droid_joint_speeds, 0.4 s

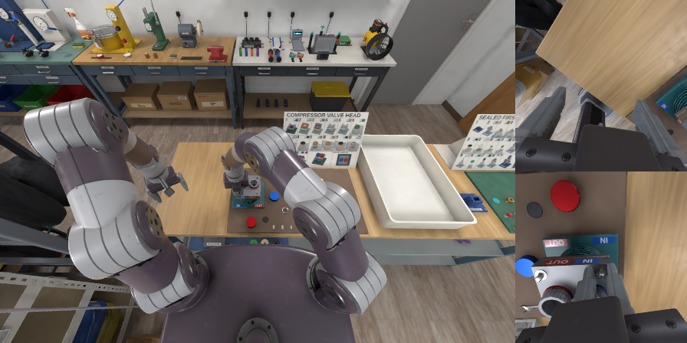R joints -38 44 26 76 0 35 -150, 418 88 129, -1 0 -100, -12 99 0, 18. L joints 25 14 30 108 0 27 4, 364 332 216, 1 0 -100, 49 -87 0, 94. Torso joints 856. Base. Head 0 55. Camera 15 2 861, 57 0 -82, 0 -100 0

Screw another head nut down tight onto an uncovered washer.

[-0.01, -0.01, 0.01, 0.01, -0.02, -0.02, -0.02, 0.91, 0.00, 0.00, 0.00, 0.00, 0.00, 0.00, 0.00, 0.00, 0.000, 0.000, 0.000, 0.000, 0.00, 0.00]
